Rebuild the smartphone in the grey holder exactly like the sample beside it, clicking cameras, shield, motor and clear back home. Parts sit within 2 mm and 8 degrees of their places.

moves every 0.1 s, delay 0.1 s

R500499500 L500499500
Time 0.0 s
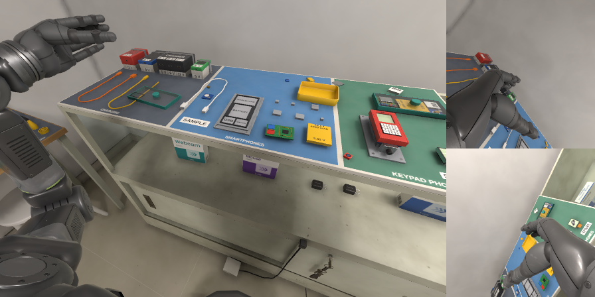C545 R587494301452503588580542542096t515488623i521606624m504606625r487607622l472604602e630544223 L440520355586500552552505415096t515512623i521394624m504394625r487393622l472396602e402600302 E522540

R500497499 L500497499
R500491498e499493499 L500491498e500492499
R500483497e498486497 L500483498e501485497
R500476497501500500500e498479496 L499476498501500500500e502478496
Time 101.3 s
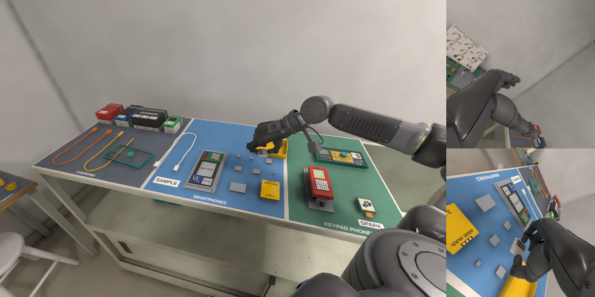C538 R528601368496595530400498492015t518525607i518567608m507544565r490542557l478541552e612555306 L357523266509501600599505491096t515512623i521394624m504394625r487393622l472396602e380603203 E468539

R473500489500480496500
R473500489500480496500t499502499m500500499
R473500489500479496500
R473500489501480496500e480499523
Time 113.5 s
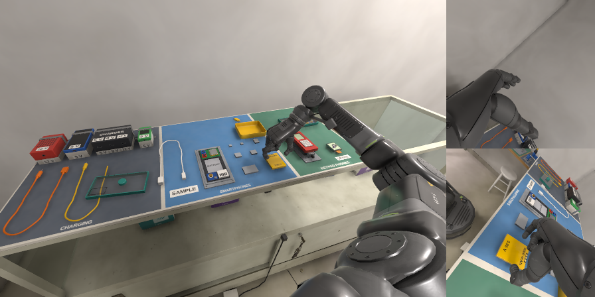C539 R547609374500600500404500473039t515510615i515584616m507544574r490541566l479539559e600577316 L357523266509501600599505491096t515512623i521394624m504394625r487393622l472396602e380603203 E468539

R500500500
hold
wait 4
R498499499
hold
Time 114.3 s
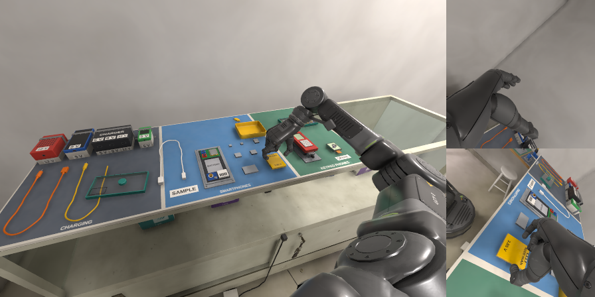C538 R546609374500600501404501473039t515510615i515584616m507544574r490541566l479539559e600577316 L357523266509501600599505491096t515512623i521394624m504394625r487393622l472396602e380603203 E468539

hold
hold
R499509501500501500500
R498518501499501499500
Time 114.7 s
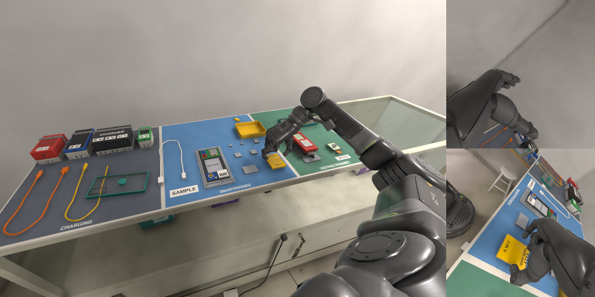C538 R546612374501600500404501473039t515510615i515584616m507544574r490541566l479539559e600578316 L357523266509501600599505491096t515512623i521394624m504394625r487393622l472396602e380603203 E468539

R498517501
R499509500
R500503500
hold
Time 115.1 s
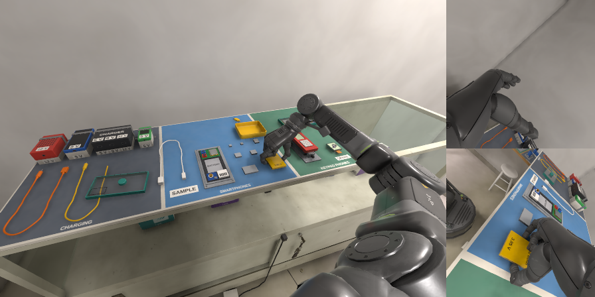C539 R546616374501600500404501473039t515510615i515584616m507544574r490541566l479539559e599580316 L357523266509501600599505491096t515512623i521394624m504394625r487393622l472396602e380603203 E468539

hold
Rt501505493i501496493
hold
Rt501505493i501496493
Rt500501502i500499502
